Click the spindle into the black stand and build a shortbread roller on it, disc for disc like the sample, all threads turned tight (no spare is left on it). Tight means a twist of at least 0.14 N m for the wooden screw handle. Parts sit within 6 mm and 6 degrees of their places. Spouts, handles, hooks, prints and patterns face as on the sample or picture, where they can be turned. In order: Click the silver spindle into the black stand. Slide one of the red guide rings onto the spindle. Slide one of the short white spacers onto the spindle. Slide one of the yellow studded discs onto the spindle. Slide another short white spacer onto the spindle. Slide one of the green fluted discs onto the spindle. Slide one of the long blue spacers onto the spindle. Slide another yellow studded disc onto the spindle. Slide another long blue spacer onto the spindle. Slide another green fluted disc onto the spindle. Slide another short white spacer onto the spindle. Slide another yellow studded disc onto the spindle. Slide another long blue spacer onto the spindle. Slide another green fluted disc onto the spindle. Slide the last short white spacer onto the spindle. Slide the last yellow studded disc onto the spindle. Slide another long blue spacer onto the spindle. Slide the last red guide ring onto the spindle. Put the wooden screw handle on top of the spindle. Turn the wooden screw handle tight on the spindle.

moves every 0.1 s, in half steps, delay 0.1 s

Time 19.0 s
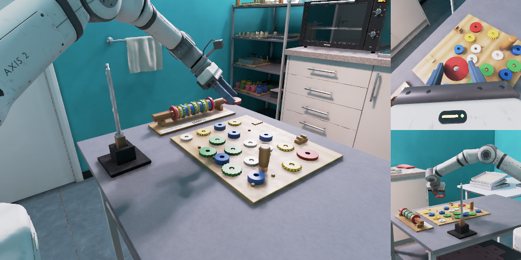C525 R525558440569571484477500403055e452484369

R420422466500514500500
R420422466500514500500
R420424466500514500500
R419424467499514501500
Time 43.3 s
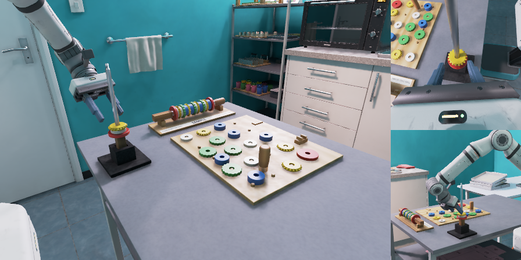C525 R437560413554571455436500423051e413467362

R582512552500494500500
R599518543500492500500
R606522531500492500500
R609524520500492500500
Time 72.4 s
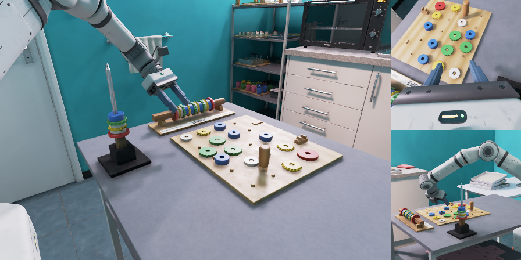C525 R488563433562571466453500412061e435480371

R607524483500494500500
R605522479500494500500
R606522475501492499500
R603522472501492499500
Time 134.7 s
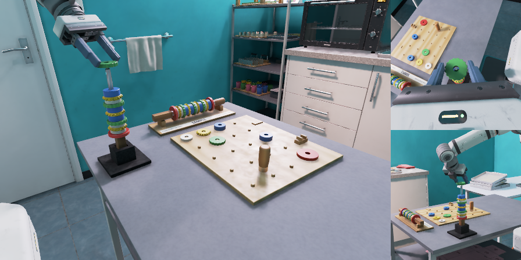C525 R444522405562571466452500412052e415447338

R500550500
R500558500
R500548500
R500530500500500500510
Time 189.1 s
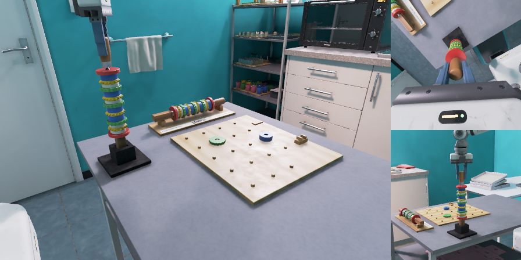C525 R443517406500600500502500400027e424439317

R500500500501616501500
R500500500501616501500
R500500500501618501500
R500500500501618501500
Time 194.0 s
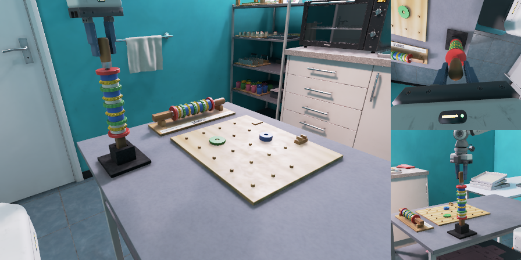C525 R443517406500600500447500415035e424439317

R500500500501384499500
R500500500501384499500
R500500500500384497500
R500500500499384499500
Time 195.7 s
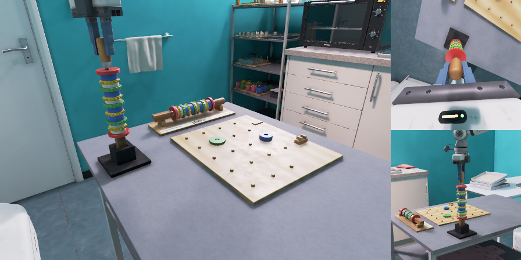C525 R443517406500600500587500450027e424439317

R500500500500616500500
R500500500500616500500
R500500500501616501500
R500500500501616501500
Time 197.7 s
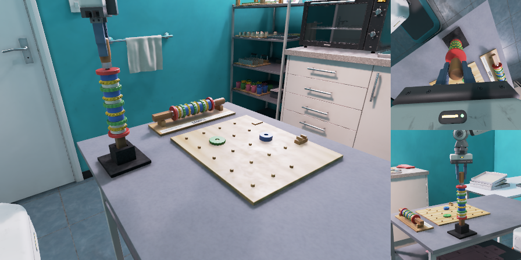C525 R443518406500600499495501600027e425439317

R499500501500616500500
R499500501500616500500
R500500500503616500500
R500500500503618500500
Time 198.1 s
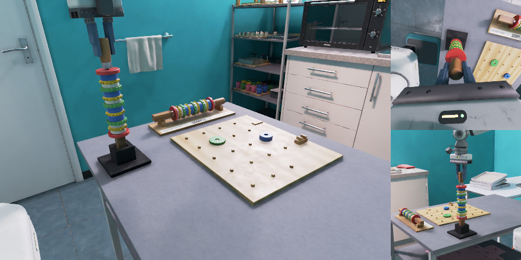C525 R443518406500600499570501571027e425439317

R499500501500610500510
R499500501500576500508
R500500500501538501500
R501500499503514500500
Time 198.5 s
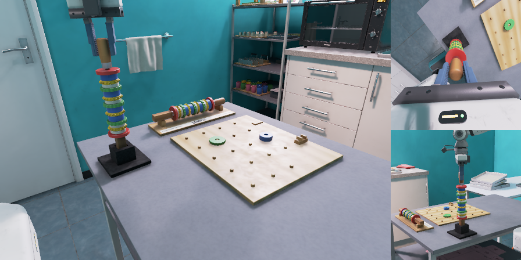C525 R443518406500600499600500507035e425439317

hold
hold
hold
hold
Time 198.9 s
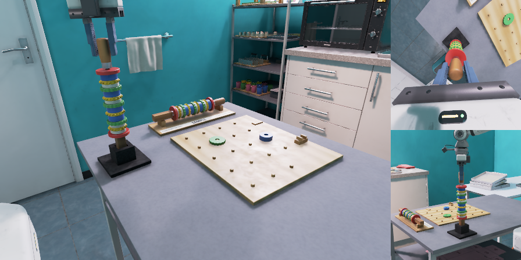C525 R443518406500600500600500500035e424439316

hold
R500500500499454499500
R500500500499408499500
R499500501500384500500
R500500500500384500500
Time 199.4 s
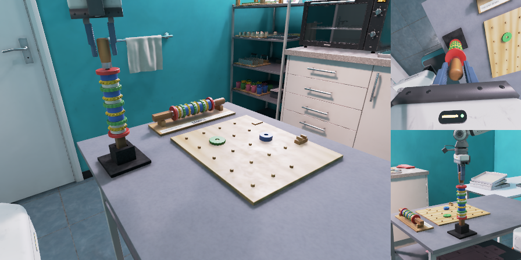C525 R443518406500600500587500550035e424439317

R500498500500384500500
R500500500500384500500
R500500500500384500500
R500500500500384500500
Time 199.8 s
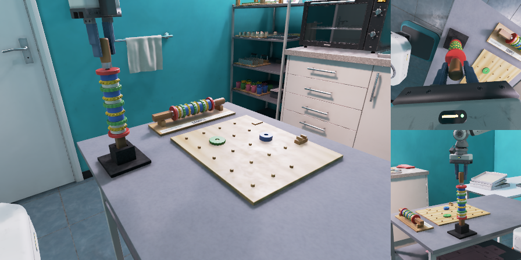C525 R443518406500600500532500595035e425439317

R500498500500384497500
R500500500501384499500
R499500499500384500500
R501500499500384500500
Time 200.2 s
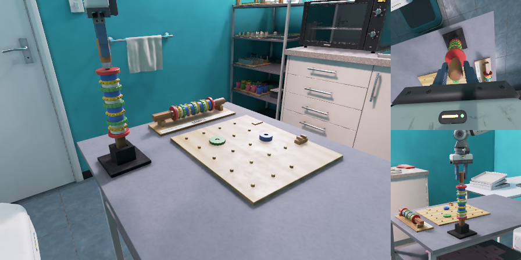C525 R443518406500600500452500587035e424439317

R500500500499382499500
R500500500500382497500
R500500500500384500500
R500498500500384500500
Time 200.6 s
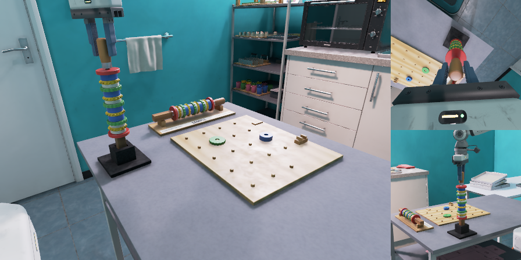C525 R443518406500600500403500523035e424439317

R500498500500384500500
R499500499501384499500
R500500500501384499500
R500500500500384497500
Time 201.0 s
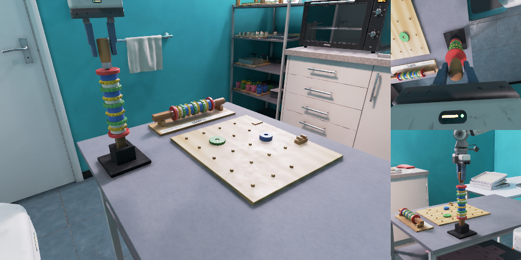C525 R443518406500600500424500435035e424439316

R500500500499384499500
R500500500500384500500
R500498500500384500500
R500500500500384500500
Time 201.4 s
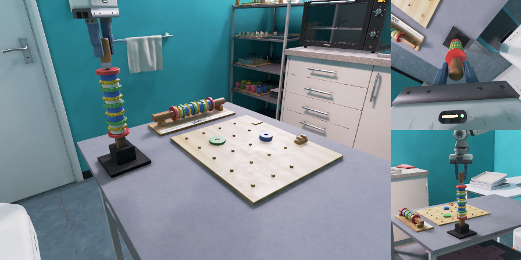C525 R443518406500600500486500401035e425439317

R500500500501384499500
R500500500501384499500
R501498499501384499500
R500500500499390499485
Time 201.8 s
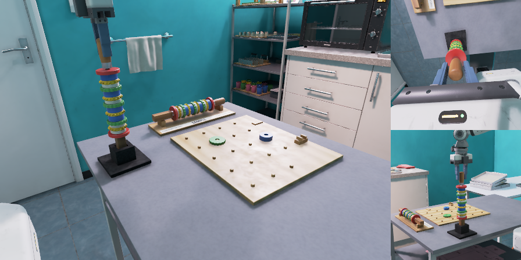C525 R443518406500600500563500423035e424439316

R500500500500424500500
R500500500500462500500
R499498499500486500500
hold
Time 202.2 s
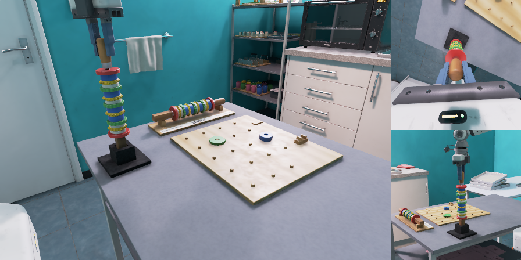C525 R443518406500600500591500459027e425439317

R500500500500500500492
hold
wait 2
R500500500500546500500
R500500500500592500500
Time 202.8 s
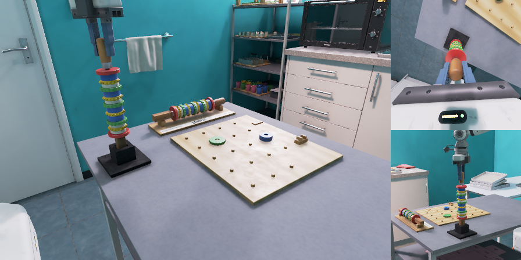C525 R443518406500600500592500460026e425439317

R500500500500616500500
R499500499500616500500
R499500499501616501500
R500500500501616501500
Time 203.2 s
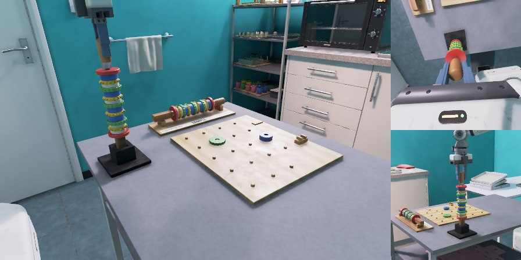C525 R443518406500600500542500409026e424439317

R500500500500616503500
R500500500501616501500
R500500500501618501500
R499500501501618501500
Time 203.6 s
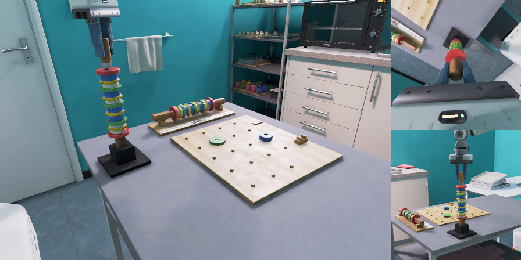C525 R443518406500600500462500408026e424439317

R499500501501616501500
R500500500501616501500
R500500500501616501500
R500500500501616501500
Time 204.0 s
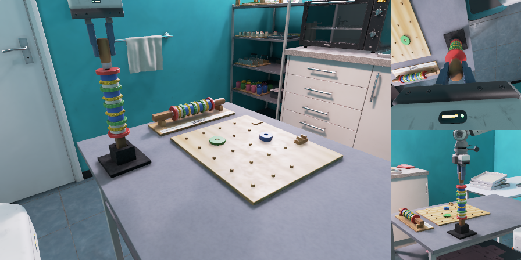C525 R443518406500600499406500466026e425439317

R499500501501616501500
R499500501501618501500
R500500500503618500500
R500500500503616500500
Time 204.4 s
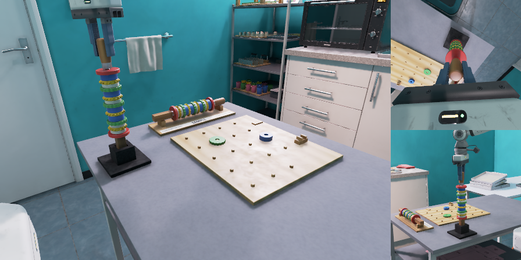C525 R443518406500600499412500547026e425439317

R501500501501616501500
R501500501501616501500
R500500500501616501500
R500500500501616501500
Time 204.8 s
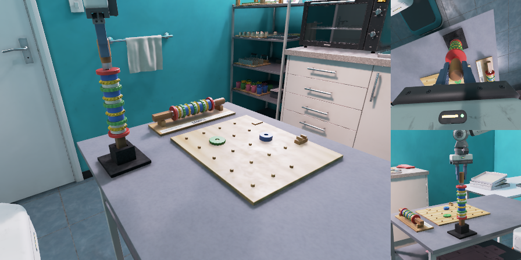C525 R443518406500600499475501597026e425439317

R500500500500616500500
R500500500500616500500
R500500500501618501500
R500500500501618501500
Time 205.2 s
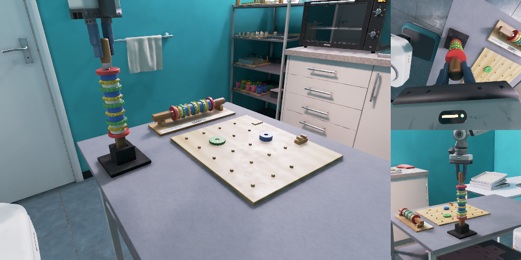C525 R443518406500600499554501584026e425439317

R500500500500616500500
R500500500500610500510
R500500500500576500508
R500500500501538501500
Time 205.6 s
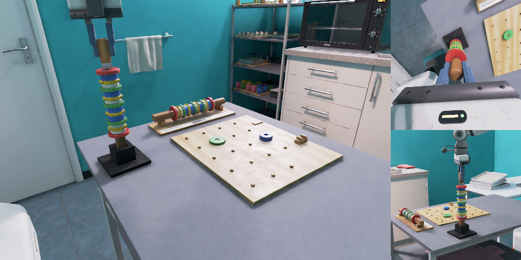C525 R443518406500600499600500510026e425439317

R500500500500512500500
R501498499500504500500
hold
R500500500
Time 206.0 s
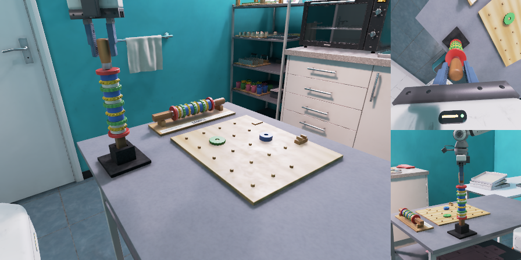C525 R443518406500600500600500500034e425439317

hold
hold
hold
R500500500501456499500
R500500500501414499500
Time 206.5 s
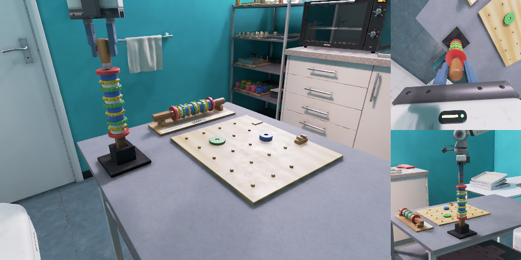C525 R443518406500600500600500500034e425439317

R499498499500394500500
R500498500500392500500
R500500500500392500500
R500500500500392500500
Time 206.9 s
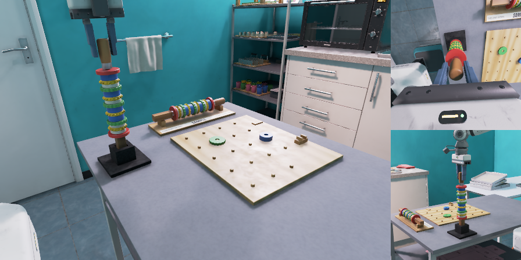C525 R443518406500600500578500563034e425439317

R500500500499392499500
R500500500501392499500
R500500500501392499500
R501498499500392500500
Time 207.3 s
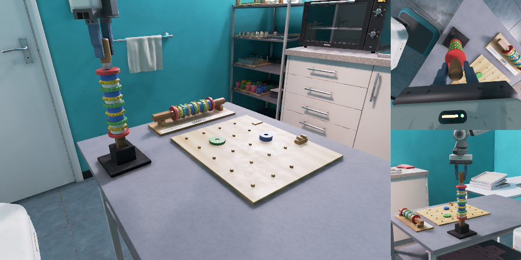C525 R443518406500600500512500599034e425439317

R500500500499390499500
R500500500500390500500
R499500499500392500500
R500500500500392500500
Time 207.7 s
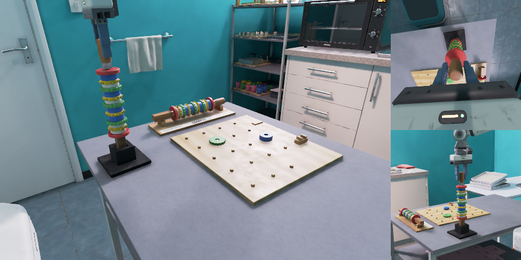C525 R443518406500600500431500573034e425439317

R500500500500392497500
R500500500501392499500
R499498499500392500500
R500500500500398500486
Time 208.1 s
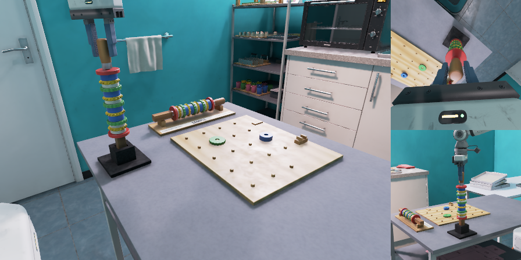C525 R443518406500600500401500514034e424439316

R501500501499428499500
R501500499500464500500
R500498500500488500500
R500500500
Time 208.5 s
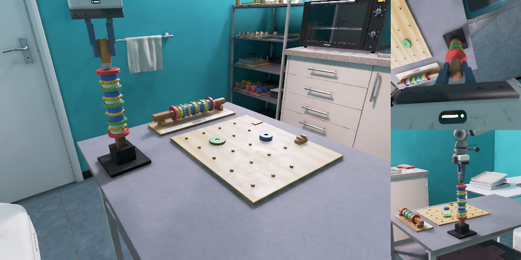C525 R443518406500600500407500462027e425439317

hold
R500500500500500500492
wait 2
R500500500500546500500
R500500500500590500500
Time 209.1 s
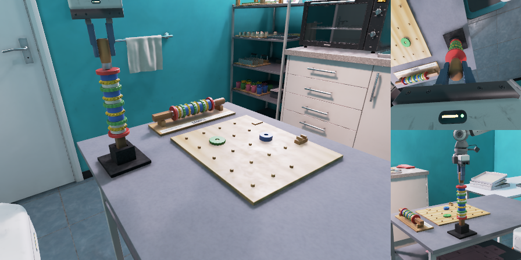C525 R443518406500600500408500461026e425439317

R500500500500612500500
R500500500500614500500
R500500500501614501500
R500500500501614501500
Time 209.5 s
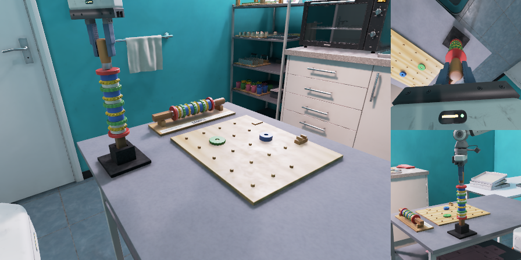C525 R443518406500600500405500531026e425439317

R500500500501614501500
R500500500501614501500
R500500500501614501500
R500500500501610501500
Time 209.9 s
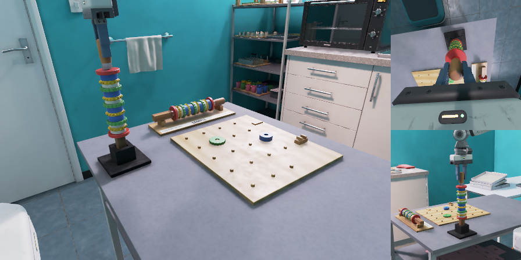C525 R443518406500600500466501594026e424439317

R500500500501586501500
R500500500501560501500
R500500500501546501500
R500500500501544501500
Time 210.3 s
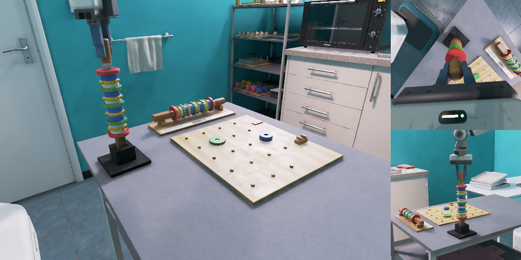C525 R443518406500600499518501598026e425439317

R500500500501546501500
R500500500501546501500
R500500500501544501500
R500500500500542500500
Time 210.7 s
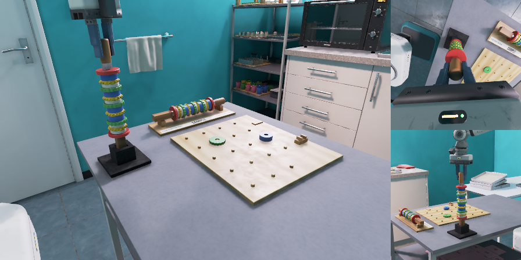C525 R443518406500600500547500588027e425439317

R500500500500528500500
hold
hold
R500500500500502500517
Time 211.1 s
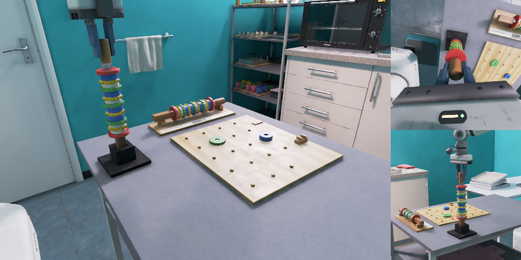C525 R443518406500600500563500578027e425439317

hold
hold
hold
hold
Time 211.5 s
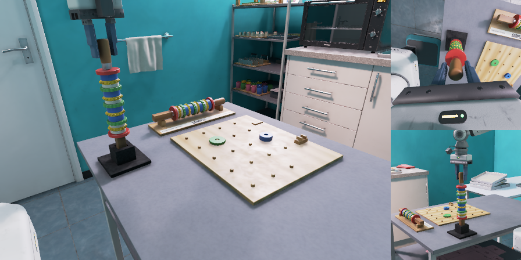C525 R443518406500600500564500577043e425439317

hold
R500496500
R500478500
R500454500
R500430500
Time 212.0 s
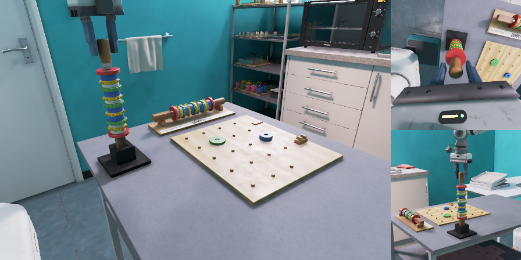C525 R443515406500600500564501577044e425439317

R499418499
R500432500
R500456500
R500480500
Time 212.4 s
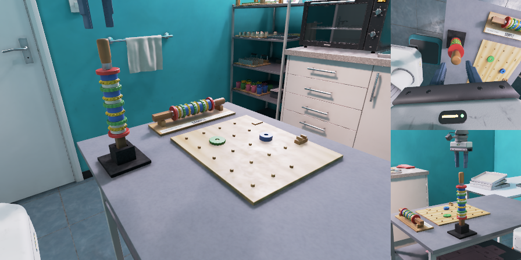C525 R443501406500600500564500577044e424438315

hold
hold
hold
hold
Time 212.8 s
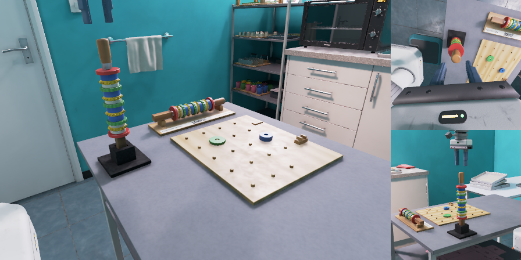C525 R443499406500600500564500577044e424438315

hold
hold
hold
hold
